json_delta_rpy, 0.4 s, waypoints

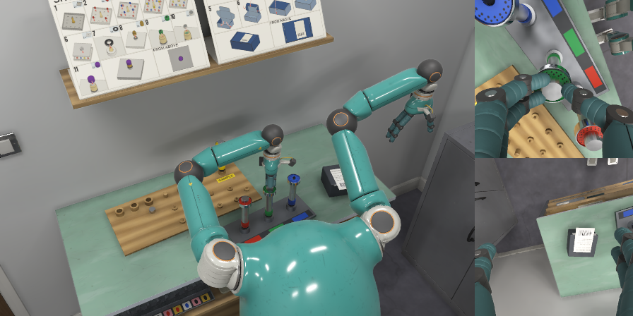R 341 -491 405, 0 0 -100, 0 100 0, 126, tips 0 -75 146, 12 74 147, -12 74 147. L 426 -37 193, 0 -1 -100, -94 35 -1, 14, tips 0 17 144, 12 -12 146, -12 -16 146. Base. Camera -671 374 1376, 72 -19 -67, -26 -96 -1

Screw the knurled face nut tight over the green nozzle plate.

{"right": {"position": {"x": 0.1, "y": 0.2, "z": 0.0}}, "left": {"rotation": {"roll": 0.0, "pitch": 0.5, "yaw": 0.0}, "grip": 0.00, "thumb": {"thumb_x": 0.0, "thumb_y": -21.0, "thumb_z": -10.0}, "index": {"index_x": 0.0, "index_y": 16.0, "index_z": -7.0}, "middle": {"middle_x": 0.0, "middle_y": 19.0, "middle_z": -8.0}}}
